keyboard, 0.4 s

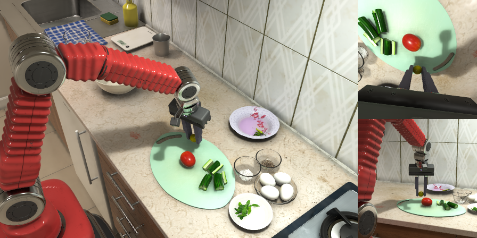R 45 851 887, 13 97 20, -81 -1 58, 29. Camera 902, -1 65 76, 100 1 0

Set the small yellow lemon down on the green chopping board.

> a3 f15 s4 x1
